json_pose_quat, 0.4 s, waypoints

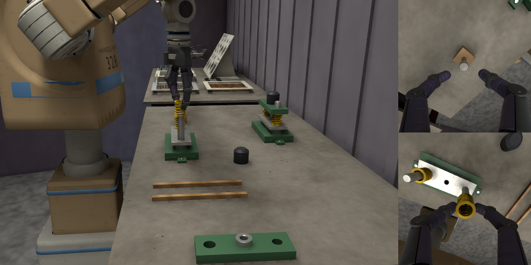R 271 -52 149, 0 0 -100, 33 -94 0, 25, tips 0 -19 146, 0 22 146. L 290 280 125, 0 0 -100, -77 -64 0, 46, tips 0 31 146, 0 -31 146. Base. Camera 214 -995 360, 11 95 -30, 99 -11 0
{"right": {"position": [0.271, -0.052, 0.149], "rotation": [0.001, 0.986, 0.168, -0.001], "gripper": 0.025, "thumb": [0.000, -0.019, 0.146], "index": [0.000, 0.022, 0.146]}, "left": {"position": [0.290, 0.280, 0.125], "rotation": [0.001, -0.906, 0.423, -0.001], "gripper": 0.046, "thumb": [0.000, 0.031, 0.146], "index": [0.000, -0.031, 0.146]}, "base": [0.000, 0.000, 0.000]}

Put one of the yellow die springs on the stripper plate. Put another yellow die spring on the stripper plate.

{"right": {"position": [0.271, -0.052, 0.137], "gripper": 0.010, "thumb": [0.000, -0.005, 0.140], "index": [0.000, -0.001, 0.137]}, "left": {"position": [0.291, 0.280, 0.125], "thumb": [0.000, 0.032, 0.146], "index": [0.000, -0.032, 0.146]}}
